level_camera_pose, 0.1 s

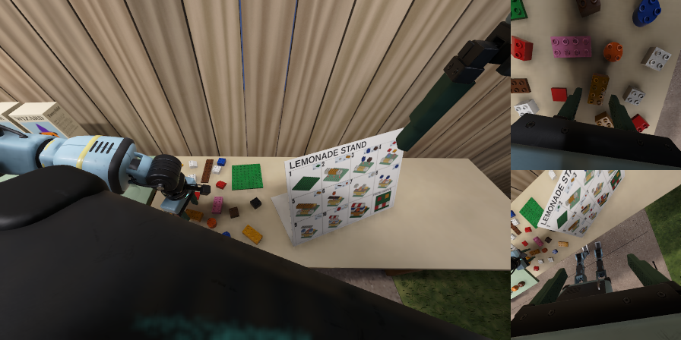R 223 124 122, 0 100 0, 94 0 -34, 110. L -223 545 254, 0 100 -1, -26 0 -97, 50. Base. Head 20 52. Camera 1376, 0 79 62, 100 0 0
R556531280500600500594500466110 L444636313500600499474500403050 B500500500 E500500

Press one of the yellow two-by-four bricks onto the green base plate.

L444636313500600500476500403050
